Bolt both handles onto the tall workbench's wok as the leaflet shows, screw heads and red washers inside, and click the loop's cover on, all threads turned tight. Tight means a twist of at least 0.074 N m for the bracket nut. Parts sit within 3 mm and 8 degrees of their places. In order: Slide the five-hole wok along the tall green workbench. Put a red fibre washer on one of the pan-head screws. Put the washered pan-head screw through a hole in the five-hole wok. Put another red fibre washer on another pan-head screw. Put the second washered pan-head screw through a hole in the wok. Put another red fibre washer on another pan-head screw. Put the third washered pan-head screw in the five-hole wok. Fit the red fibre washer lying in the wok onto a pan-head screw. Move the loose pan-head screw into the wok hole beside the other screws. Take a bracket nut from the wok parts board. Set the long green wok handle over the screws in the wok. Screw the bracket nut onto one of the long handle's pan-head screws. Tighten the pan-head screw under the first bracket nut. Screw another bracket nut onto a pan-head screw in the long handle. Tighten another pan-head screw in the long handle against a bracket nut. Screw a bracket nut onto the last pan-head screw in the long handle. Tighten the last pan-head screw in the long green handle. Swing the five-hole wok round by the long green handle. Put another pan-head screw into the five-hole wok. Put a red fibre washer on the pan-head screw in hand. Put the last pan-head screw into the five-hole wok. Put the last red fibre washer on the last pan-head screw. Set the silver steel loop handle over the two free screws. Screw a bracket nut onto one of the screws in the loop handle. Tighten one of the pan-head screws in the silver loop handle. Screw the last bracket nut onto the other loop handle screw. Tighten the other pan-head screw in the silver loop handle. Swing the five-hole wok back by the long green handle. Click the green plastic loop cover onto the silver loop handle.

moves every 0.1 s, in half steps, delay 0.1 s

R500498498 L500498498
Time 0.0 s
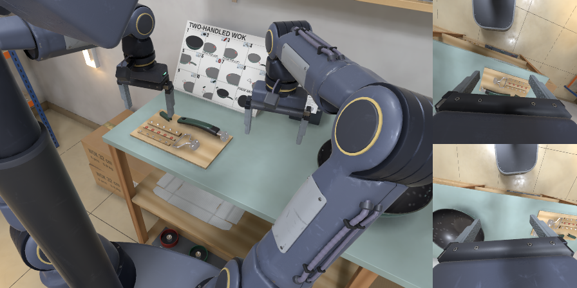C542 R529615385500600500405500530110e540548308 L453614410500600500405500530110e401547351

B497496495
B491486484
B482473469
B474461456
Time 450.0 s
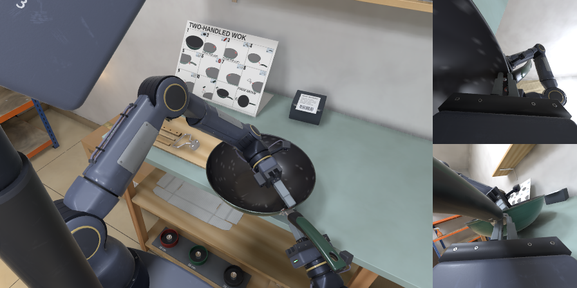C542 R545667369465472589588524542007e592640256 L547664371549531418482412456008e466593394

R493494507505506485500 L500502488507508481500
R493494507501502494500
R493494507497496507500 L500504490502502498500
R493494507493492518500
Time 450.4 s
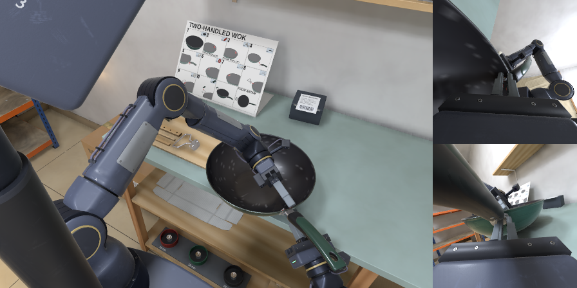C542 R545667369466473590591516539007e591642254 L547664371549529417470417453008e465594395

R491494508492492524500
R491494506492492524500
R493494507495494515500
R493494507499498504500 L500504490502502498500
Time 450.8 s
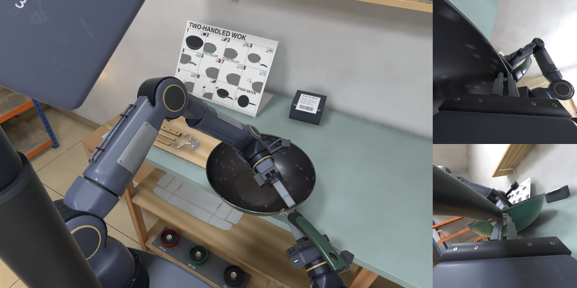C542 R545667369464472589585531543007e592640256 L547664371548529417470417454008e465595395

R495494507503502491500 L500502490506506487500
R495494507505506483500 L500502488510510476500
R495494507508510476500 L500502488511512470500
R495494507508510478500 L500502488511512472500
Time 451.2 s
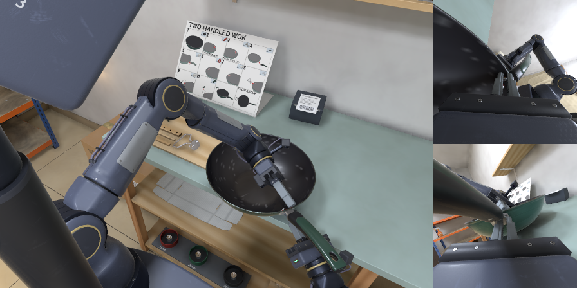C542 R545667369465472589588524542007e592640256 L547663371548528417459423451008e464595396

R493494507505506485500 L500502488509508480500
R493494507
R493494507497496507500
R491494508493492518500
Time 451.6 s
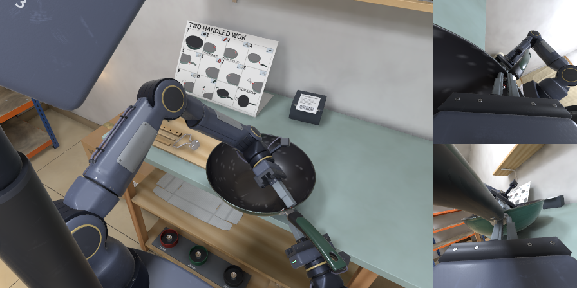C542 R545667369466472590591515539007e591642255 L547663370547526416449430450008e464597397

R491494506492490524500
R491494506492492524500
hold
R493494507 L500502490500502498500
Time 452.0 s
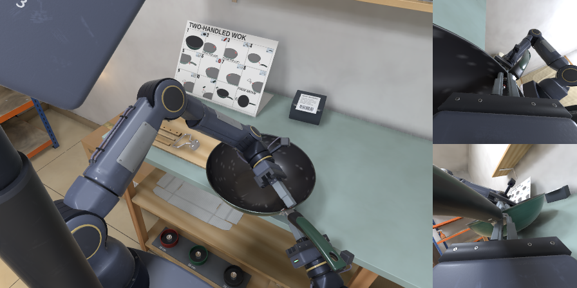C542 R545667369465472589585531543007e592640257 L547663370547526416449430450008e464597397

R493494507503502491500 L500502488504506487500
R495494507505506483500 L500502488510510476500
R495494507508508478500 L498502488513512469500
R495494507508508478500 L498502488511512472500
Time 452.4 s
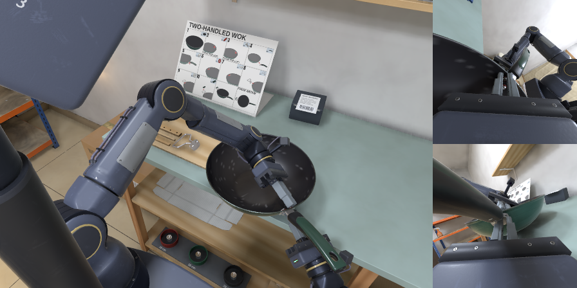C542 R545667369465473590588524542007e592640256 L547663370546525415440438449008e464598397

R495494507505506485500 L498502488507508481500
hold
R493494507497498507500 L500504490502502498500
R493494507495494517500
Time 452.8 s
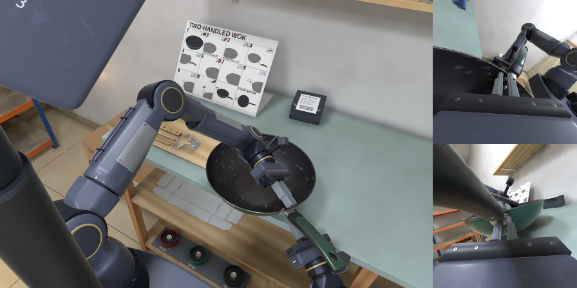C542 R545667369465473590590516540007e591641255 L546663370545524414432447449008e463599398

R493494507492490524500
R493494507492490522500
R493494507495494515500
hold
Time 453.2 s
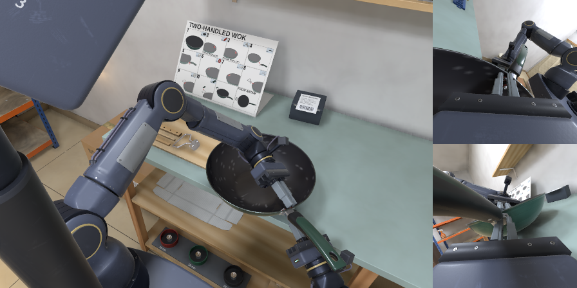C542 R545667369464472589585530544007e592639257 L546663370545524414431448450008e463599398

hold
R493494507503504491500 L498504488506506487500
R495494507507508481500 L498502488510510476500
R495494507508510476500 L498502488513512469500
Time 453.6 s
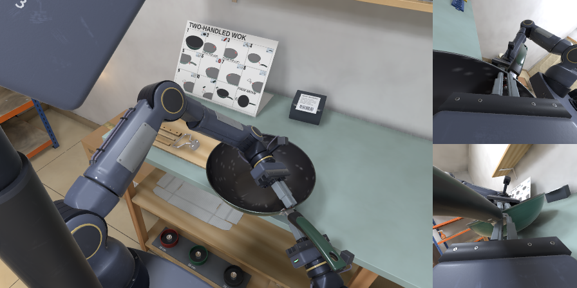C542 R545667369465472589586528543007e592639257 L546663370544524414427453450008e463600398

R495494507508508478500 L498502488511512472500
R493494507505506485500 L500502488507508481500
R493494507501502496500
R493494507497496507500
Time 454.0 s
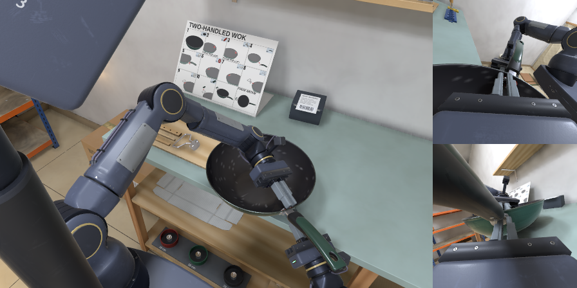C542 R545667369466472590591515539007e591641255 L546663370543523412418469452008e463602399

R493494507493492518500
R491494506492492522500 L500502490500502500500
R491494506492492524500
R493494505495494515500
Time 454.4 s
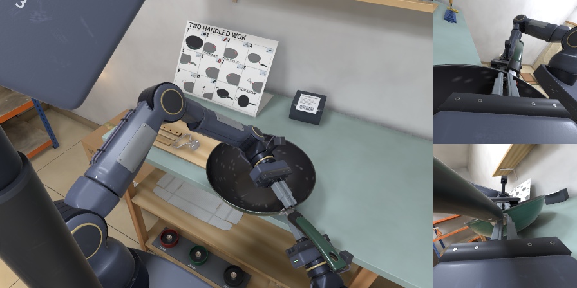C542 R545667369465472589586527542007e592640256 L546663370542523412418469452008e463602399

R493494507 L500502488500500498500
R495494507503502491500e498510498 L500502488504504487500
R495494507507506482500 L498502488510510476500
R495494507508510478500 L498502488513514469500
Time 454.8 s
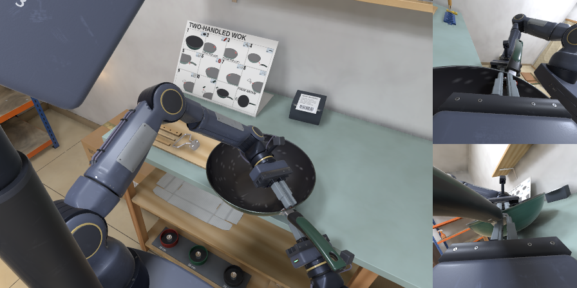C542 R545667369464472589586528543007e592639257 L546663370542523412415474453008e463602399

R495494507508510478500 L498502488511514472500
R495494507505506485500 L498502488507508481500
hold
R493494507497496507500
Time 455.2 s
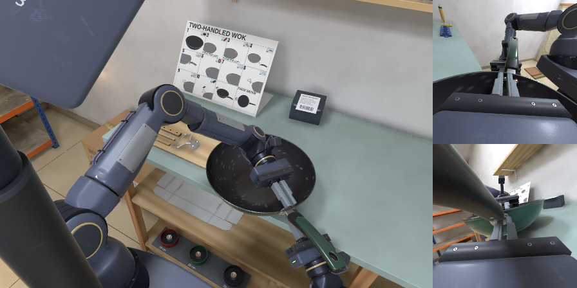C542 R545667369466472590591515539007e591642254 L546663370540522411410491458008e463604400

R493494505493492518500
R493494505492492524500
R493494505492492524500
R493494507495494515500
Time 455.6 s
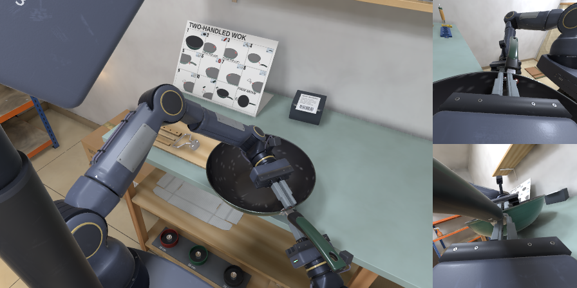C542 R545667369465472589586527543007e592640256 L546663370540522411410492458008e463604400

R493494507497498505500 L500502488502502498500
R495494507503504491500 L500502488506506487500
R495494507507506482500 L498502488510512476500
R495494507508508478500 L498502488511514470500
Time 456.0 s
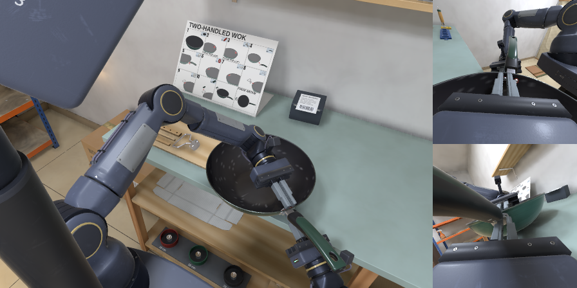C542 R545667369465472589586528543007e592640256 L546663370539523411409498460008e463604400

R495494507508508478500 L498504488511512472500
R495494507505506485500 L498504488507508481500
L500504488503504491500
R493494507497498507500
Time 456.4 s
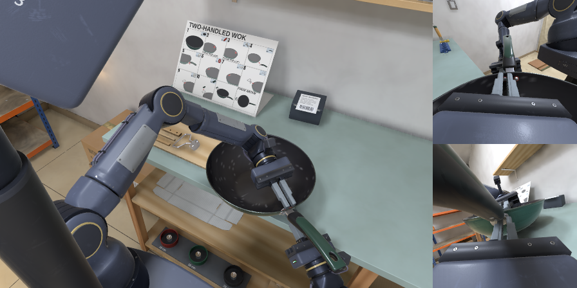C542 R545667369465472590590515540007e591642255 L545663370536522410407515466008e463605401

R493494507493494518500
R493494505492492524500
R493494505492492522500
R493494507495494515500
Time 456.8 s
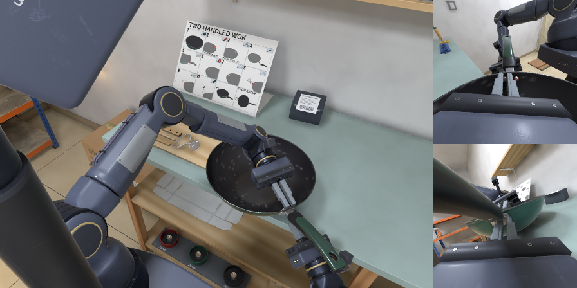C542 R545667369465472589586528542007e592640256 L545663370536522410407515466008e463606401

R493494507
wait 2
R494496503 L497502494
R498498498500500500503 L496500499500500500510
R497498496 L496500499500500500505
hold
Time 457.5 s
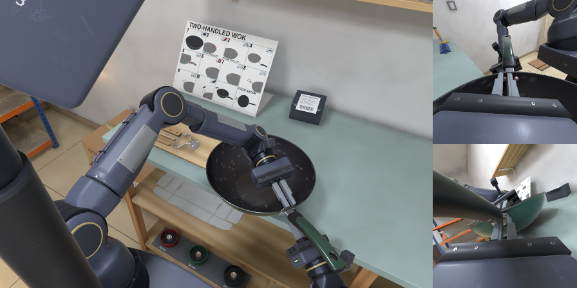C542 R545667369464472589584532544007e592640257 L545663370536522409407515467008e463606401

hold
hold
hold
hold
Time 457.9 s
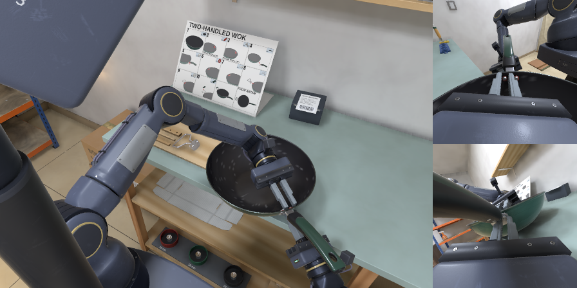C542 R545667369464472589584532543010e592639256 L545663370536522409407515466013e463606401

hold
R499498496 L496496503
R499498494 L495494507
R501500492503500495500 L491488516498498502500
R501500494505502493500 L490476522497498507500
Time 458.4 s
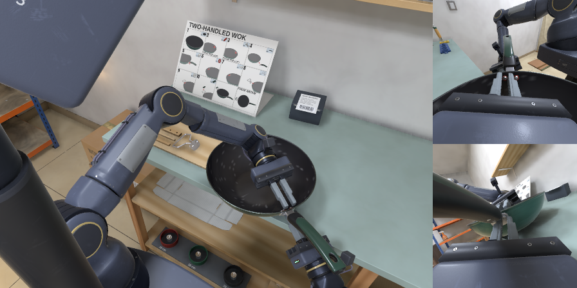C542 R545667368464472589584532543010e592639256 L545662370536522409407515467013e462606401

R501500494506504489500 L488446524496498509500
R501502494506504489500 L490416524495498507500
R504504487504504489500 L489394520
R508508476503502493500 L491388518
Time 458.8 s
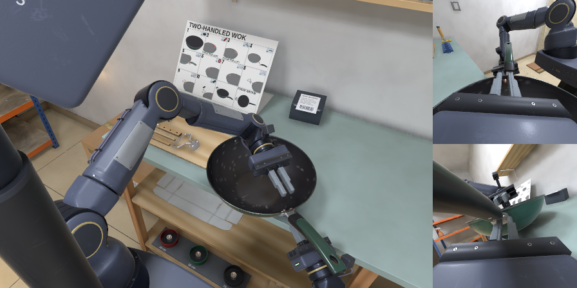C542 R546667367464471589587525543010e592640255 L543653375537522409407509465013e460600401

R510510466501500496500 L492402512500500500500
R514510463501500496500 L494428509
R522502474504504491500 L496462503
R530492486507508484500
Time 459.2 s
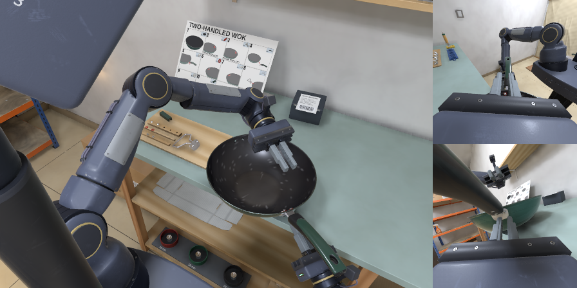C542 R548669361464472589588521542010e591638251 L542634378537522410407509464013e456591398

R539482501508510476500
R545474512510510474500 L496498501
R550466517506508479500 L496498501
R552460519504504489506
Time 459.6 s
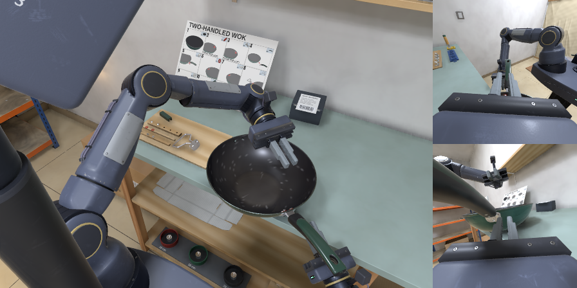C542 R556666360466472590593506537010e590634248 L542632378537522410407509464013e456590398

R550456517
R544452517
R535438512
R522428508
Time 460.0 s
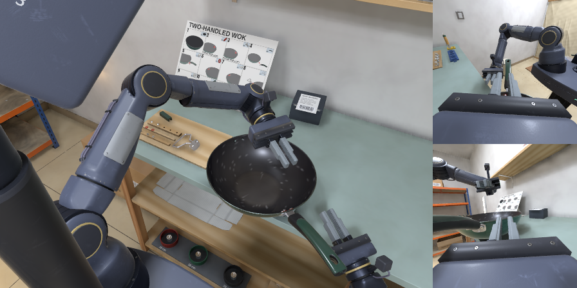C542 R567658364466472590593500536016e591626251 L542632378537521410407509464013e455590398

R515424505501502496500e492446489
R511428506501504492500
R507448503498506478500
R502470502496510464500
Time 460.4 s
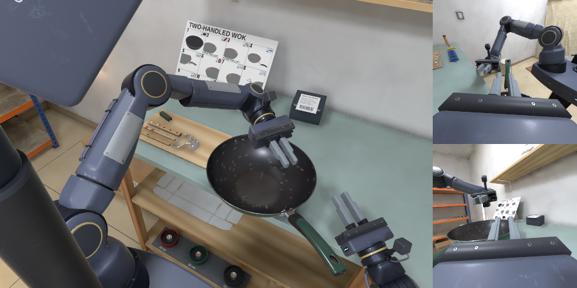C542 R571643366466473590594498535016e590614249 L542632378537521410407509464013e455590398

R500486502495512450500
R500494500494512442500
R498500500493508438500
R498500500493506438500
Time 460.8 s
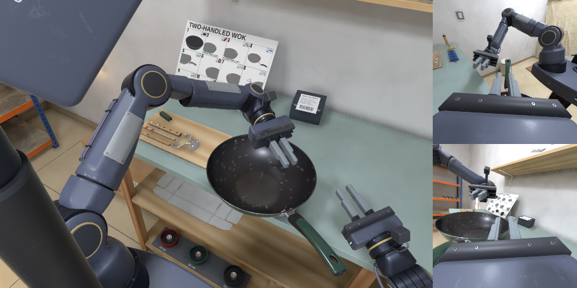C542 R572640367466487593591469529016e586603247 L542632378537521410407509464013e455590398

R498500500493504438500
R498500498493504438500
R498500498491502439500
R498500498491498439500
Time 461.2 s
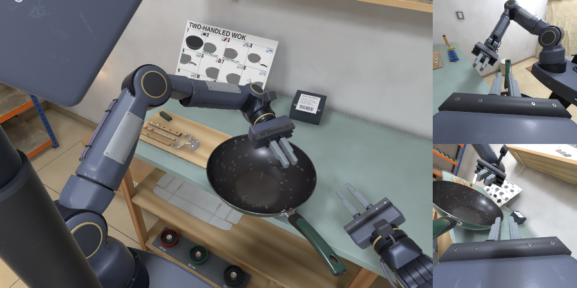C542 R572640367468506595570434528016e582593247 L542632378537521410407509464013e456590398

R498500498491494439500
R500498498491492441500
R500498498489490441500
R500498498489490441500
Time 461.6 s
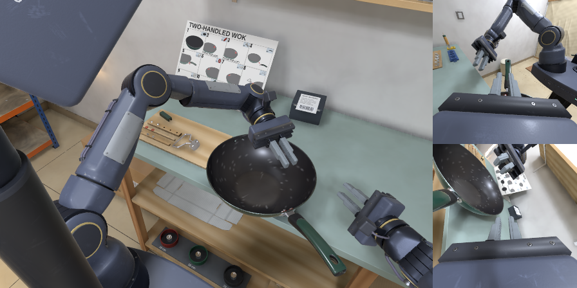C542 R572640366472525593535412534016e577582248 L542632378537521410407509464013e456590398

R498498498489486439500
R499500496487484441500
R499500496486482444500
R499498496486480444500
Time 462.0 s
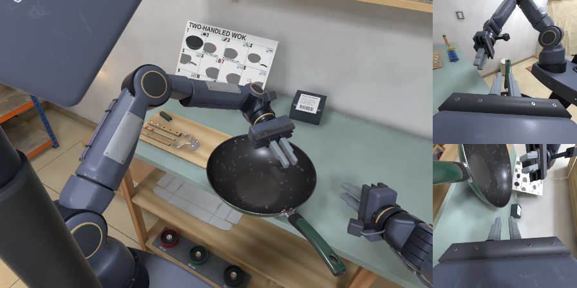C542 R573641366478542588492409542016e570572252 L542632378537521410407509464013e456590398

R499498496486478444500
R501498496486476444500
R501498496484474446500
R501496496482472446500
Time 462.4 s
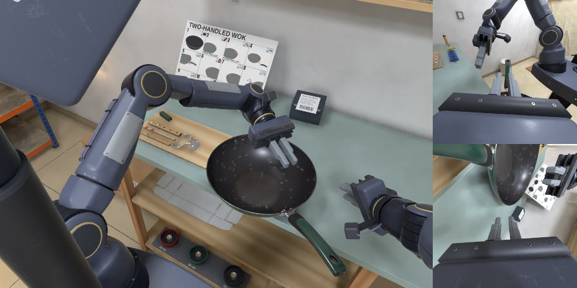C542 R573641366485558580452425545016e562562257 L542632378537521410407509464013e456590398

R499496496481472451500
R501498494481470451500
R501498494479468453500
R501496494477466453500
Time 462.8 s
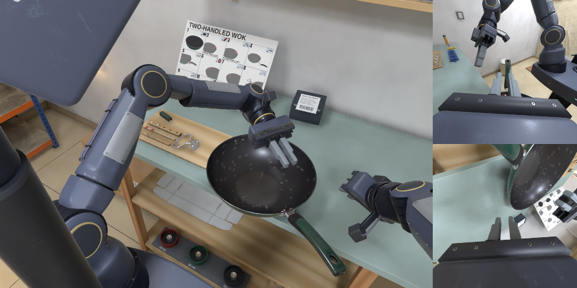C542 R574641365493571570420454539016e554556263 L542632379537521410407509464013e456590398

R501496494478464455500
R501496494478464457500
R501496494482472467500
R499496496485478474500
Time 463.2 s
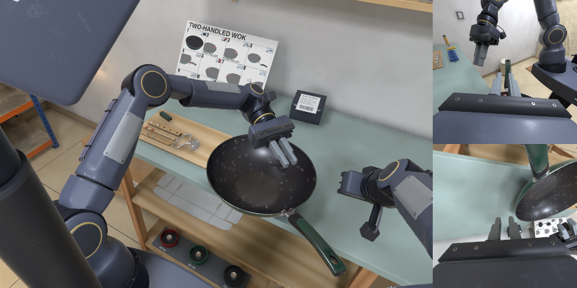C542 R575641364502582558403487521016e550553266 L542632379537521410407509464013e456590398

R499498496492488487500
hold
hold
hold
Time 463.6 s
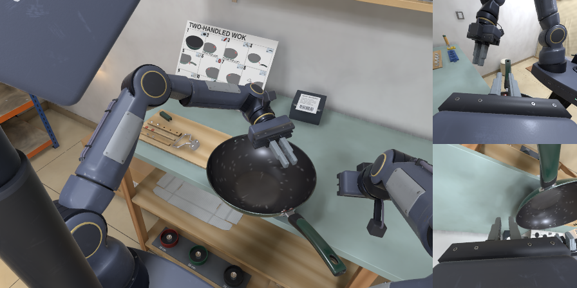C542 R575640364506585552401500511016e549552267 L542632379537521410407509464013e455590398

B500501500
B503508500
B509520500
B516535500
B520546500
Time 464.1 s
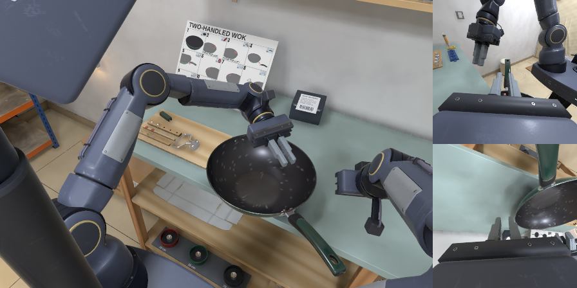C542 R573640366506585553401500511016e547552270 L540632380537522410407509464013e453590401

B523554500
B523554500
B521548500
B518540500
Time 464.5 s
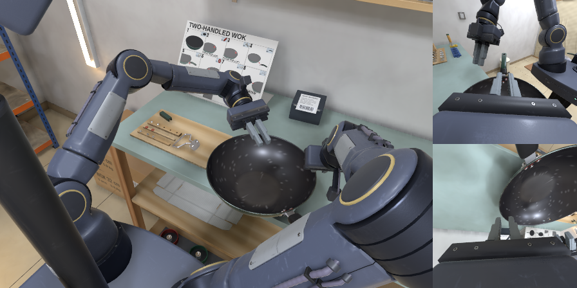C542 R559640385506585552401500511016e534552288 L526632400537521410407509464013e440590419

B512527500
B506513500
hold
hold
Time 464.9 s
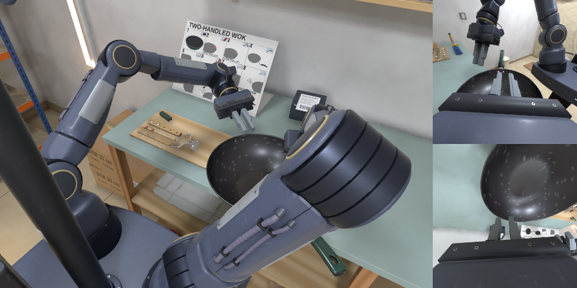C542 R552640396506585552401500511016e527552299 L519632411537521410407509464013e433590430

hold
hold
hold
hold
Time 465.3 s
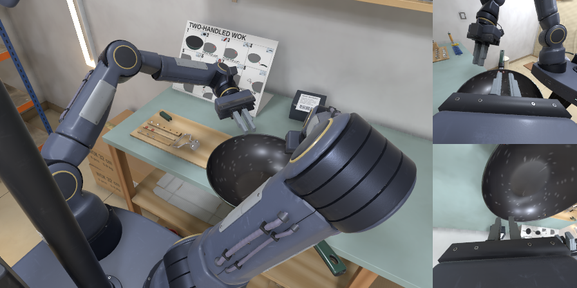C542 R552640395506585552401500511016e527552299 L520632410537521410407509464013e433590430

hold
R470504516498500500500 L470506512512500498504
R439510533496498501500 L438514525522500496500
R411514548494498499500 L408518541531500492500
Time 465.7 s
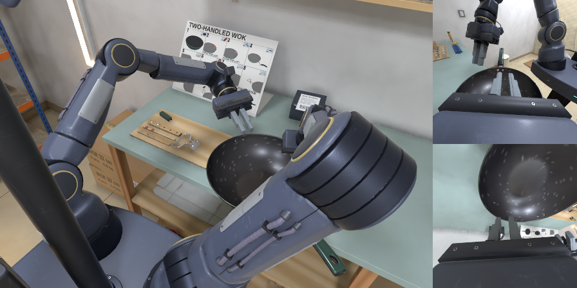C542 R549641397505585552401500511016e527552300 L516633412537526411407511465013e432589430

R400516555494498499500 L396522545537502491500
R395518560494498499500 L391524550541504493500
R397518559492498501500 L391524548540506495500
R393518560492498501500 L387524551542506495500
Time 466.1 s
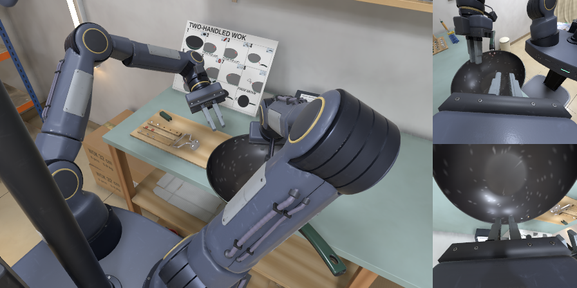C542 R529645409505588548400501510016e529553311 L495638421538546420408525471017e417578428

R393518560494498501500 L387524551542506495500
R393518560494498501500 L388524553542508495500
R396518557494498501500e483520597 L391522550540508495500
R395518560494498501500 L391524552540508497500
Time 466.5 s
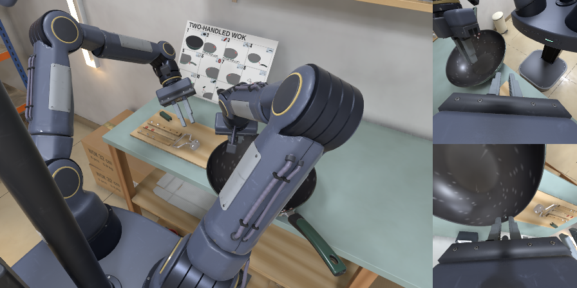C542 R508649421504590543400501508016e527555329 L472643432537566434408535483017e403569422

R395518560494498501500 L389522550540510499500
R393518560492496499500 L389522550540510499500
R395518558492496499500 L390522552540510499500
R395518558494498501500 L390522552541512501500
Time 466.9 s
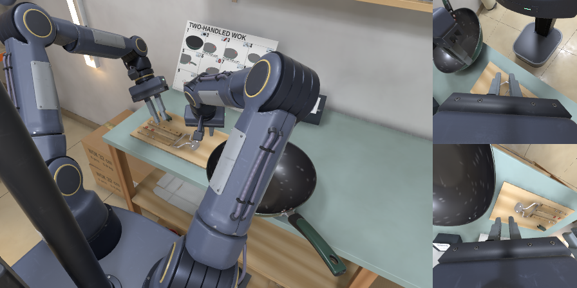C542 R486653433503593538400501506016e520560349 L450648443535581453408540500017e392563414

R397518559494498501500 L390520552541512501500
R397518559494498501500e439552580 L391518552541512501500
R396518557494496501500 L392518554539512503500
R396518557494496501500 L390518554540512505500
